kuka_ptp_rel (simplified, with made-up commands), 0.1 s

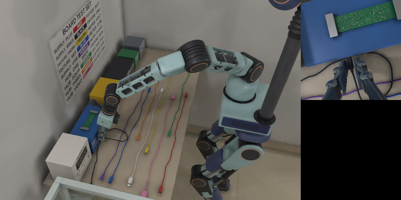R joints -53 56 -34 81 31 39 11, 603 311 58, 27 0 -96, 2 -100 0, 17. Torso joints 359. Base. Camera 165 1074 1074, 19 -70 -68, -96 -27 0

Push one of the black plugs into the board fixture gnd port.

GRIP(22.1)
